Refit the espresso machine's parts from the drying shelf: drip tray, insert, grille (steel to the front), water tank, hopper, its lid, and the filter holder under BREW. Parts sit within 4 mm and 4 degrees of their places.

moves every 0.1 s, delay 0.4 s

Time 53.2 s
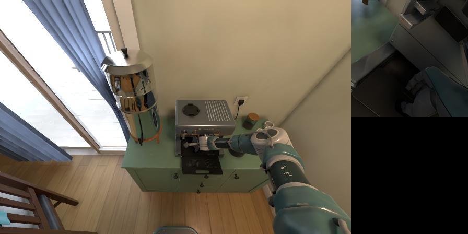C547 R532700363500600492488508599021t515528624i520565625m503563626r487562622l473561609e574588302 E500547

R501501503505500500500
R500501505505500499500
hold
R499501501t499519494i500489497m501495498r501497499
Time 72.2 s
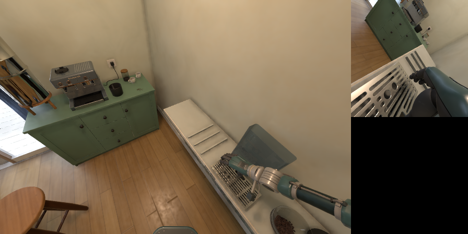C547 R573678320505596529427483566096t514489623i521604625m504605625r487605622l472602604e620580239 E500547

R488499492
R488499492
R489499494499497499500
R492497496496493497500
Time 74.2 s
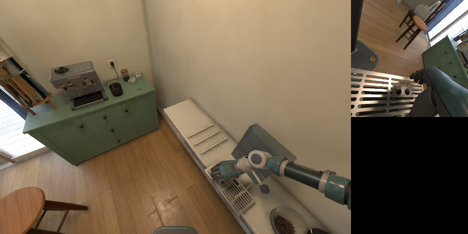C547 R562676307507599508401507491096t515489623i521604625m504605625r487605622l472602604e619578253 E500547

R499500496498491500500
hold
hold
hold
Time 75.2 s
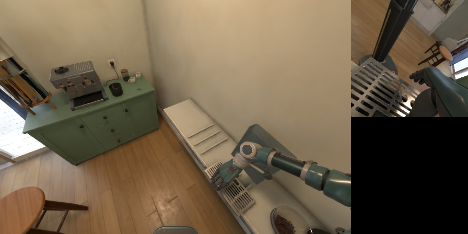C547 R562676302505600501415505447096t515489623i521604625m504605625r487605622l472602604e615583260 E500547

hold
R497505499501501500500
R495511500
R495513500501501501500
R496511500
R498509500501500500500
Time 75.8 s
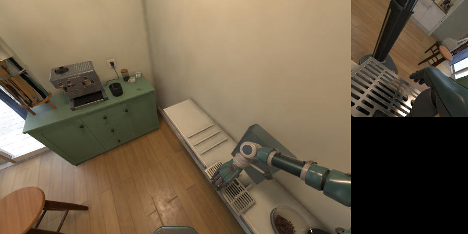C547 R562676303505600501415505447096t515489623i521604625m504605625r487605622l472602604e615583260 E500547

R498508500e497502505
R498505500
hold
hold
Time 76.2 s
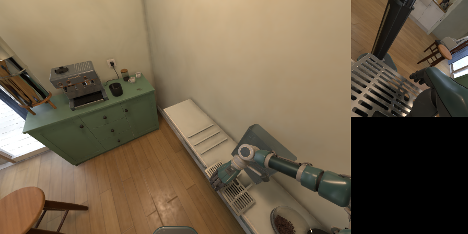C547 R561681303504600503414505449096t515489623i521604625m504605625r487605622l472602604e614585261 E500547

Rt500508501i500497500m500497500r500498500l500497501
Rt500513501i500492500m500491500r500492500l500493504
Ri500487500m500488500r500489500l500491504
Rt500502500i500499500m500493500r500492500l499498501
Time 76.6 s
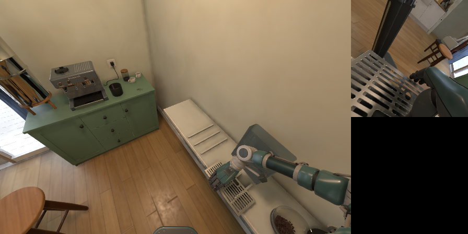C547 R561683303504600503414505449096t515489623i521604625m504605625r487605622l472602604e613586262 E500547

Rt500513502i500494502m500498501r500499500
Rt499525501i500489503m500496501r500498500
Rt500535500i500483503m501494501r500497500
Rm501492500r501496501
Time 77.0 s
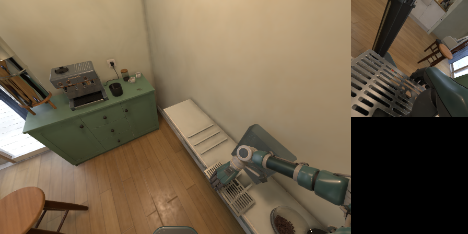C547 R561683303504600503414505449088t516496624i521598624m504599625r487599622l473594607e613586262 E500547

Rt500532499i499482502m501491500r501495501
Ri499481502
Rm500490500
R499499499
R499495499
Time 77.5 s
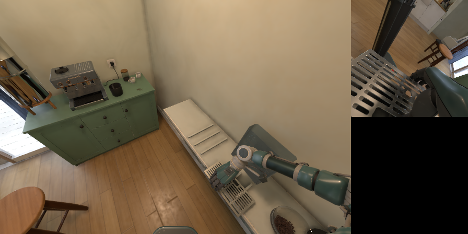C547 R561683303504600503414505449087t515498624i521600625m504600625r488600621l472595607e613586262 E500547

R499490499
R499483499
R499478499
R499475499
R499476499
R499484499
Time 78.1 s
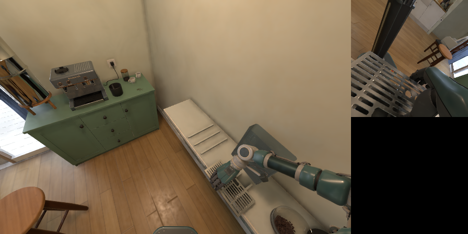C547 R561681303504600503414505448087t515498624i521599625m504600625r488600621l472595607e613585261 E500547

hold
hold
hold
B501501500
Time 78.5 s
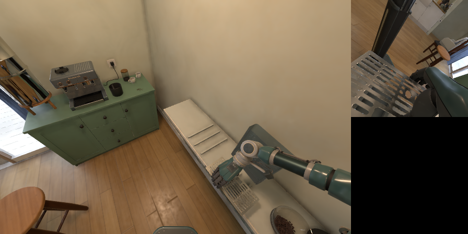C547 R561671303504600503414505449087t515498624i521599625m504600625r488600621l472595607e616581259 E500547

B504503502
B508506504
B513509506
B517512507
B521515509
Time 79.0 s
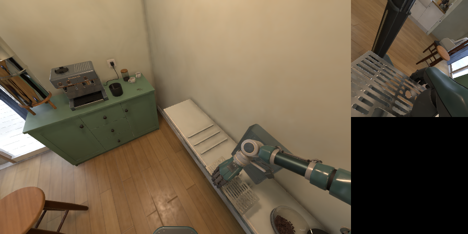C547 R561671303504600503414505449087t515498624i521599625m504600625r488600621l472595607e616580259 E500547

B525518510
B529521512
R499499499 B532524514
B535526516
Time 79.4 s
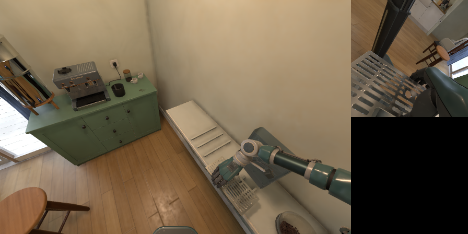C547 R560671304504600503414505449087t515498624i521599625m504600625r488600621l472595607e616580260 E500547

B538529517
B542531518
B545533519
B548535521
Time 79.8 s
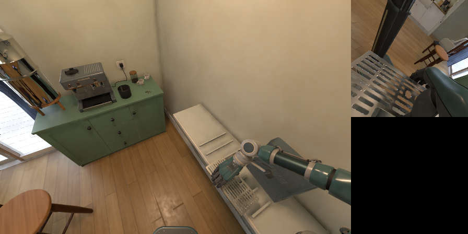C547 R560671304504600503414505449087t515498624i521599625m504600625r488600621l472595607e616580260 E500547

Rt499532499i500482502m501491500 B550537522
B552539523
B553541523
B555542524
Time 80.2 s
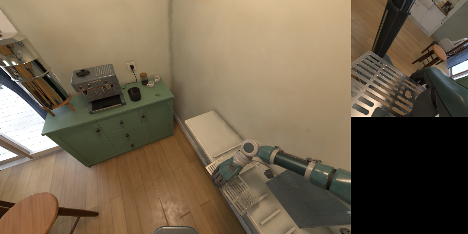C547 R560671304504600503414505449087t515498624i521599625m504600625r488600621l472595607e616580260 E500547

B556543525
B558543526
B558544526
B559544526
